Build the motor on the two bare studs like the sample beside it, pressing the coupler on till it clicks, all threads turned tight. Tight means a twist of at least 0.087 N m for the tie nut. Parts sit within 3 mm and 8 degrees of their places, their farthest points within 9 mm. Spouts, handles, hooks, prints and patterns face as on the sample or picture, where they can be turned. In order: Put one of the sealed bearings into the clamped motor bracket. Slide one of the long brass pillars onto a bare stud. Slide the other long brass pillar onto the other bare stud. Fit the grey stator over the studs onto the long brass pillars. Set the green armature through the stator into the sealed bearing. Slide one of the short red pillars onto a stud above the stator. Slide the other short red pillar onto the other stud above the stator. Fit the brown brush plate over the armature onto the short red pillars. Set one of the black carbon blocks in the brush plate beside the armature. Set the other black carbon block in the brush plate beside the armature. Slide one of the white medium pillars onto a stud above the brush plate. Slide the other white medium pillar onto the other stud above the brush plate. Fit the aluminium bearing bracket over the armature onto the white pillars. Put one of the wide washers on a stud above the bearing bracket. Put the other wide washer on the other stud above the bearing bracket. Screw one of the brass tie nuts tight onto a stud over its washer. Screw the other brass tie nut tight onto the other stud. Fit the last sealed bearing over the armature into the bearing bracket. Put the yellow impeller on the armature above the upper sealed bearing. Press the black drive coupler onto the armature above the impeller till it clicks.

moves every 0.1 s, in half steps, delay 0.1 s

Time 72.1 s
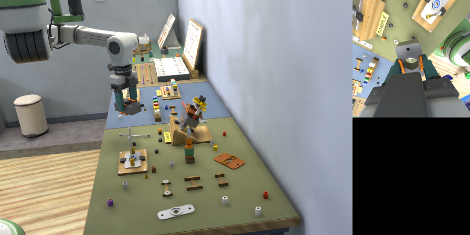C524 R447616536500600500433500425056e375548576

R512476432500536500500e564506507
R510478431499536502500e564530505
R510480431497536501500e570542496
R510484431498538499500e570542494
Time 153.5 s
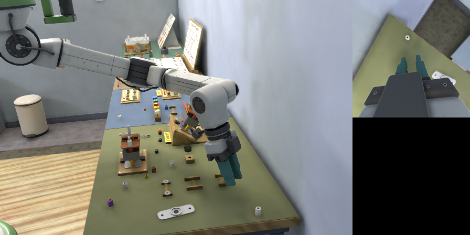C524 R535635432528594479440500420026e467576510

R556540465496494492500
R530534481
R512524496
R502512501499500497500
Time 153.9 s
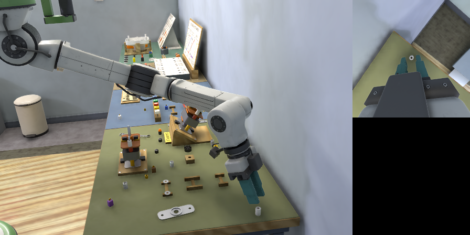C524 R546644424533592477443500418026e469578495

Re500498506
hold
hold
hold
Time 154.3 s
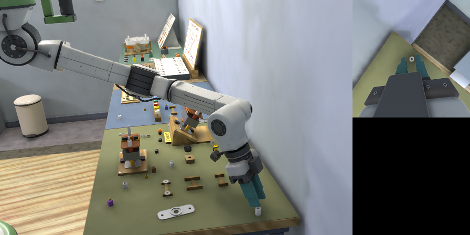C524 R547645424534591477443500418026e469578496

R500506500
R500512500
R500522500
R500528500
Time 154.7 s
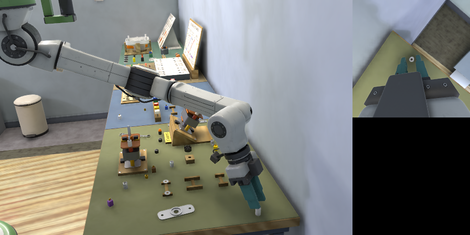C524 R547647424534591477443500418026e469579495

R500526500
R500518500
hold
hold
